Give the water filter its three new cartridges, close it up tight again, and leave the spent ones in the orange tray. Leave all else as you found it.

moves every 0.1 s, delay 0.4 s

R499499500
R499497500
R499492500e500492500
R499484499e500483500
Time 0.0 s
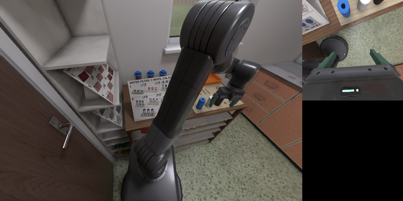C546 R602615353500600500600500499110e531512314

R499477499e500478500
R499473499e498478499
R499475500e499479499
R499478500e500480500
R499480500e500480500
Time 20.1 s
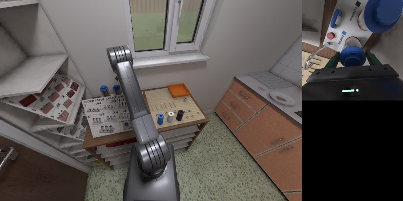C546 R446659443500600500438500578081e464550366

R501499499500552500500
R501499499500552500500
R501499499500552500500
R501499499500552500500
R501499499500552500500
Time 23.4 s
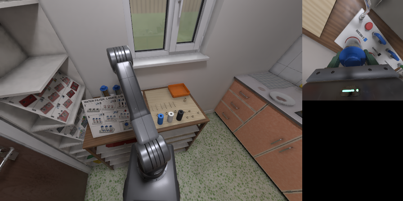C546 R446659443500600500442500418070e464550367

R501498499500448501500
R501498499500448501500
R501498499500448500500
R501498499500448500500
R501498499500448500500
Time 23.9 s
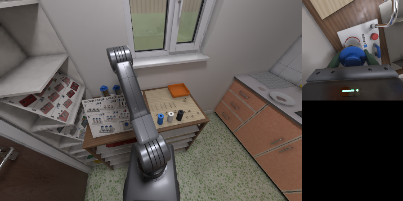C546 R446659443500600500499500400070e464550367

R501498499500448500500
R501498499500448500500
R501498499500448500500
R501498499500448500500
R501498499500448500500
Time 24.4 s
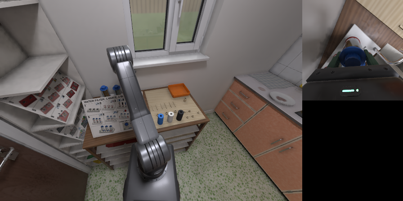C546 R446659443500600500588500452070e464549366

R501498499500448500500
R501498499500447500500
R501498499500447500500
R501498499500448500500
R501498499500448500500
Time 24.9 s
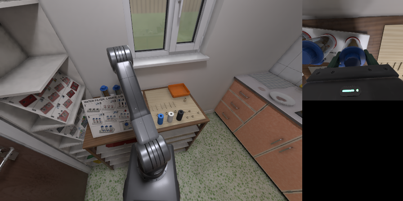C546 R446659443500600500592500538070e464549366

R501498499500448500500
R501498499500448500500
R501498499500449500500
R501498499500458500500
R501498499500469500514
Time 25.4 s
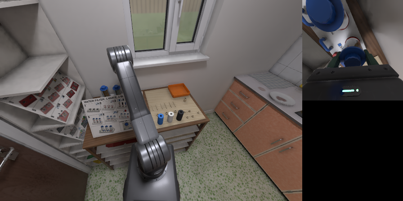C546 R446658443500600500508500600070e464549366

R501498499500483500511
R501498499500494500500
hold
hold
R501500499
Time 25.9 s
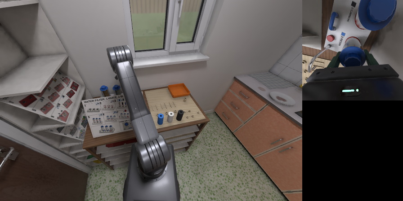C546 R446658443500600500437500578070e464549366

hold
hold
hold
hold
hold
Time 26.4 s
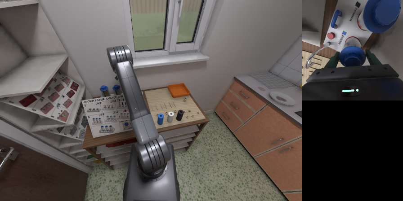C546 R446658443500600500435500576081e464550366

R501499499500515500500
R501499499500532500500
R501499499500543500500
R501499499500549500500
R501499499500552500500
R501499499500552500500
R501499499500552500500
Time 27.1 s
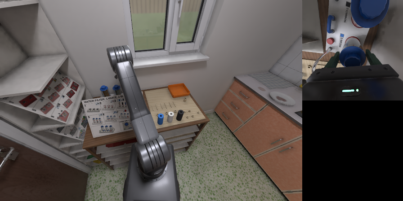C546 R446658443500600500463500593081e464550366

R501499499500552500500
R501499499500552500500
R501499499500552500500
R501499499500552500500
R501499499500552500500
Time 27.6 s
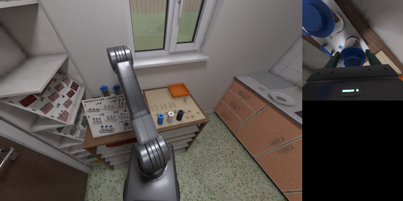C546 R446658443500600500556500583081e464549366

R501499499500552500500
R501499499500552500500
R501499499500552500500
R501499499500552500500
R501499499500552500500
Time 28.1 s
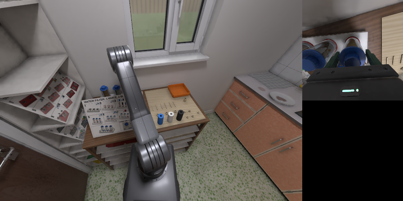C546 R446658443500600500600500499081e464549366

R501499499501552500500
R501499499501553500500
R500498499500553500500
R501499499500552501500
R501499499500550500500
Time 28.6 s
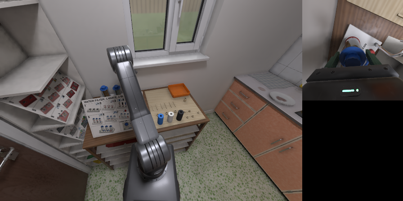C546 R446658443500600500554500416081e464550366

R501499499500542500500
R500499499501531500500
R501499499501517500500
R501499499500506500500
hold
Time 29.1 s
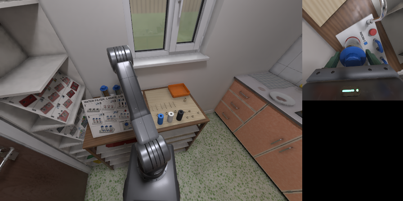C546 R446658443500600500455500411081e464550366

R501499499500500500460
R501499499500499500460
R501499499500499500460
R501499499
R501499499500500500460
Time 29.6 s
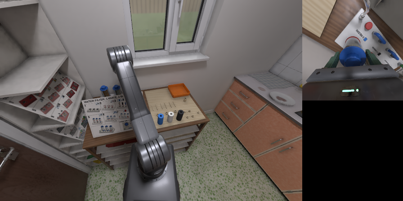C546 R446658443500600500442500419081e464550366

R501499499500500500490
R501499499500498500490
R501498499500485500490
R501498499500470500500
R501498499500458500500
R501498499500451500500
